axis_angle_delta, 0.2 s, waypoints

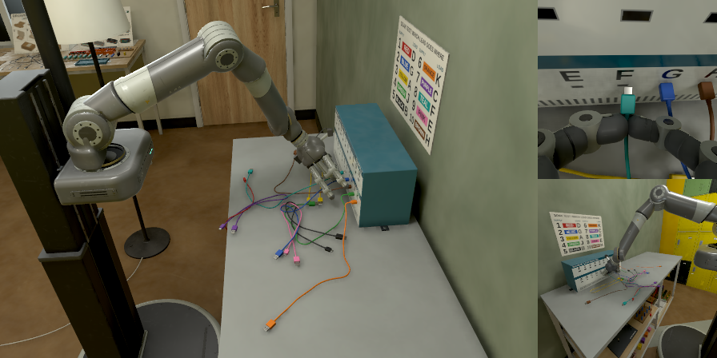R 750 224 65, 66 -13 -74, -11 -99 7, 0, tips 0 -11 159, 30 110 168, 0 9 162, -30 109 168. Base. Camera 510 -1015 893, 0 83 -55, 100 -4 -5

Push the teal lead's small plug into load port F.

position: 0.0 0.0 0.0; thumb: 0.0 0.3 -0.2; index: 0.0 0.0 0.0; middle: 0.0 -0.5 -0.3; ring: 0.0 0.0 0.0
base: 0.0 0.0 0.0
